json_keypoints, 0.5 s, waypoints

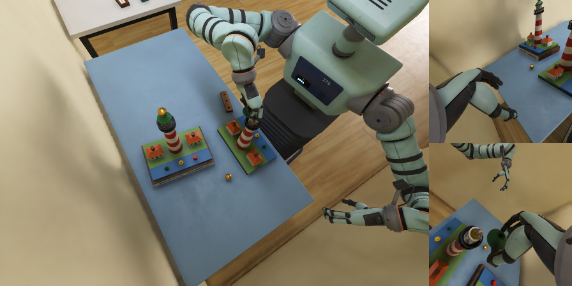R 439 -45 308, -2 -1 -100, 26 97 -1, 22, tips 13 15 91, 14 62 92, 5 37 53. L 412 334 220, -13 -41 -90, -96 30 0, 59, tips 12 -4 104, 18 -76 105, 4 -75 105. Base. Camera 749 113 819, -29 -27 -92, -76 65 5
{"right": {"points": [442.1, -44.4, 428.1, 433.8, -66.0, 308.4, 444.7, -25.0, 307.8], "thumb": [13.4, 15.0, 90.8], "index": [13.6, 62.4, 91.8], "middle": [5.2, 37.4, 53.1]}, "left": {"points": [427.7, 384.0, 328.4, 374.5, 346.1, 220.2, 450.2, 322.6, 220.2], "thumb": [12.2, -3.6, 104.5], "index": [17.8, -75.5, 105.4], "middle": [3.5, -75.3, 105.1]}, "base": [0.0, 0.0, 0.000]}

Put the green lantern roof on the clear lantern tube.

{"right": {"points": [435.1, -38.4, 420.4, 428.9, -52.0, 300.5, 436.1, -25.3, 300.3], "thumb": [13.3, 20.3, 89.0], "index": [14.6, 55.2, 89.6], "middle": [5.2, 37.5, 53.1]}, "left": {"points": [427.7, 383.4, 328.5, 374.3, 345.5, 220.3, 450.4, 322.0, 220.3], "thumb": [12.2, -3.4, 104.5], "index": [17.7, -75.2, 105.4], "middle": [3.6, -75.2, 105.1]}}
